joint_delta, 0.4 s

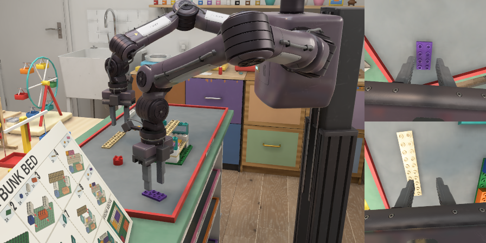R joints 107 16 -128 67 -66 27 69, 604 -160 85, 0 0 -100, -95 32 0, 40. L joints 109 45 -127 102 -65 9 -78, 481 244 48, 0 -1 -100, -68 -73 1, 39. Torso joints 685. Base. Camera 469 1173 530, -7 -95 -32, -100 7 0

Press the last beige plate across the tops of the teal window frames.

R440470494373498513425500 L498500499500502498500500 T502 B500500500
